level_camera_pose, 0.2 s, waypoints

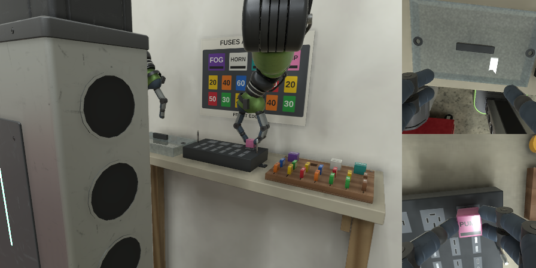R 167 197 833, 7 100 0, 84 -6 -55, 20, tips 0 -18 144, 12 19 146, -12 19 146. L -178 131 942, 1 100 4, 84 1 -55, 80, tips 0 49 145, 12 -48 147, -12 -48 147. Base. Camera 1118, 0 22 98, 100 -1 0
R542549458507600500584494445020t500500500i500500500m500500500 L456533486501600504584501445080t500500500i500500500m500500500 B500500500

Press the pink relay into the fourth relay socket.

R542554458507600499583494445005t500530485i500474488m500474489 L456533486501600505583501445080t500500501
